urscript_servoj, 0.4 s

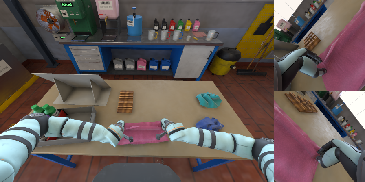R joints 31 49 -70 118 31 -84 106, 368 -162 868, 0 0 -100, 100 3 0, 0, tips 10 40 99, 16 47 103, 3 48 103. L joints 51 39 -91 115 39 -95 131, 355 91 868, 0 0 -100, -100 0 0, 14, tips 13 -26 104, 18 -53 105, 4 -51 106. Torso joints 372. Base. Head 0 45. Camera 85 0 1504, 69 0 -72, 0 -100 0
servoj([0.5418, 0.8579, -1.2182, 2.0515, 0.5414, -1.4707, 1.8425]) # right
rq_move(255) # right
set_thumb([0.010, 0.040, 0.099]) # right
set_index([0.016, 0.047, 0.103]) # right
set_middle([0.003, 0.048, 0.103]) # right
servoj([0.8837, 0.6784, -1.5951, 2.0071, 0.6784, -1.6659, 2.2926]) # left
rq_move(212) # left
set_thumb([0.013, -0.026, 0.104]) # left
set_index([0.018, -0.053, 0.105]) # left
set_middle([0.004, -0.051, 0.106]) # left
set_torso([0.372])
set_base([0.000, 0.000, 0.0000])
set_head([0.0015, 0.7848])

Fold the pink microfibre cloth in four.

servoj([0.5494, 0.8512, -1.2173, 2.0339, 0.5441, -1.4599, 1.8346]) # right
set_thumb([0.017, 0.062, 0.086]) # right
set_index([0.016, 0.026, 0.093]) # right
set_middle([0.004, 0.037, 0.099]) # right
servoj([0.9024, 0.6752, -1.6086, 1.9900, 0.6807, -1.6438, 2.2945]) # left
rq_move(255) # left
set_thumb([0.014, -0.045, 0.098]) # left
set_index([0.018, -0.039, 0.101]) # left
set_middle([0.004, -0.043, 0.103]) # left
